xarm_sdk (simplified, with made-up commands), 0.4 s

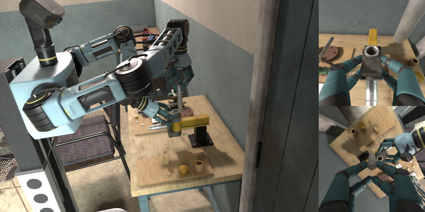R 532 -20 315, 0 0 -100, -80 60 0, 14, tips 19 -15 131, 19 16 131, -19 6 128, -19 -6 128. L 485 12 151, 79 0 -61, 0 -100 0, 31, tips 18 23 130, 19 -24 131, -19 -25 131, -19 24 131. Base. Camera 325 -910 715, 11 87 -47, 98 -17 -9
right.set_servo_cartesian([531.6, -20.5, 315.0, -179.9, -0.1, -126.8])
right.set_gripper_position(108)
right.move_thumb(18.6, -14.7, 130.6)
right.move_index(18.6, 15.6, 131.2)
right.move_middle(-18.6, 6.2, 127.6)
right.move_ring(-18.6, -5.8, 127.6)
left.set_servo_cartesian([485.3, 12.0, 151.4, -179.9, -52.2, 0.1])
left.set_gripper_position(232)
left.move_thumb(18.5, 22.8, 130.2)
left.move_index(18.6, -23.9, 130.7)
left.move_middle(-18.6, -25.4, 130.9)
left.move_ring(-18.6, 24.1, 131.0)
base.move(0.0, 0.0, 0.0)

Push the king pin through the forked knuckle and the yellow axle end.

right.set_servo_cartesian([519.9, 27.0, 313.3, -179.8, 0.1, -126.8])
right.set_gripper_position(3)
right.move_thumb(18.6, -3.6, 126.4)
right.move_index(18.6, -2.8, 123.7)
right.move_middle(-18.6, -0.8, 124.5)
right.move_ring(-18.6, 1.2, 124.4)
left.set_servo_cartesian([483.3, 12.5, 154.8, -179.8, -52.0, 0.1])
left.set_gripper_position(119)
left.move_thumb(19.3, -0.2, 121.2)
left.move_index(17.6, 14.1, 109.8)
left.move_middle(-19.6, 14.6, 109.0)
left.move_ring(-18.6, -14.2, 111.0)
base.move(0.0, 0.1, 0.0)
